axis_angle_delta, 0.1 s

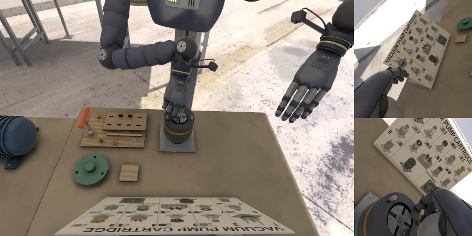R 408 60 985, 3 -19 -98, 97 22 -1, 9, tips 15 31 124, 15 65 124, 7 44 72, -10 41 63, -22 41 56. L 420 370 1150, 1 0 -100, -91 42 0, 96, tips 15 26 114, 21 -121 115, 4 -121 116, -12 -122 112, -28 -117 93. Base. Camera 864 145 1490, -65 -11 -75, -23 97 6

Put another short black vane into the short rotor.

right position: 0.0 0.0 -0.1; gripper: 0.7; thumb: 0.0 0.1 0.0; index: -0.1 -0.3 0.2; middle: 0.0 0.0 0.1; ring: 0.0 0.0 0.2; little: 0.0 0.0 0.2
left position: 0.0 0.0 0.0; thumb: 0.0 0.1 0.0; index: 0.0 0.0 0.0; middle: 0.0 0.0 0.0; ring: 0.0 0.0 0.0; little: 0.0 -0.1 -0.1
base: 0.0 0.0 0.0
